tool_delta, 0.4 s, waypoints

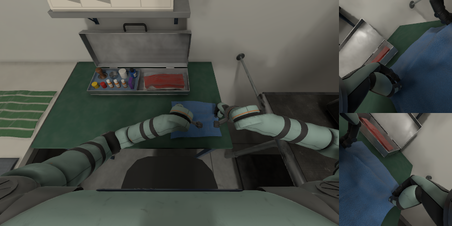R 229 498 249, 0 100 0, 0 0 100, 0, tips 14 37 102, 14 49 105, 4 47 104. L 46 512 252, 0 100 0, 0 0 -100, 0, tips 14 -38 102, 19 -47 104, 3 -50 104. Base. Head 0 54. Camera 543, 0 88 47, 100 0 0

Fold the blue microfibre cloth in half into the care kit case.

R500512486495500500500t502519491i503483493m500494497 L500488473505500500500t502482491i498514494m501507497 B500500500
